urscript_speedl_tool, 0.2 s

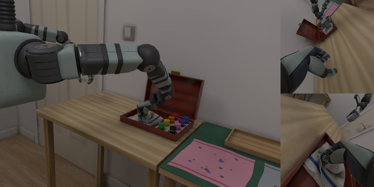R 41 444 1002, -7 100 6, -80 -9 59, 0, tips 13 31 106, 18 44 106, 3 42 107, -11 40 102. L -291 338 1233, 0 100 0, -96 0 26, 40, tips 12 -13 104, 17 -66 105, 3 -66 105, -11 -66 102. Base. Camera 470, 2 30 95, 100 -8 0

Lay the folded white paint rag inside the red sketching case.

speedl(in_tool([0.001, 0.000, 0.004, 0.00, 0.00, 0.00]), a=5) # right
rq_move(255) # right
set_thumb([-0.029, -0.239, 0.130]) # right
set_index([0.015, 0.176, 0.070]) # right
set_middle([-0.008, 0.146, 0.040]) # right
set_ring([-0.010, 0.101, 0.010]) # right
speedl(in_tool([0.000, 0.000, 0.000, 0.00, 0.00, 0.00]), a=5) # left
rq_move(128) # left
set_thumb([0.000, 0.000, 0.000]) # left
set_index([0.000, 0.000, 0.000]) # left
set_middle([0.000, 0.000, 0.000]) # left
set_ring([0.000, 0.000, 0.000]) # left
set_base([0.000, 0.000, 0.00])
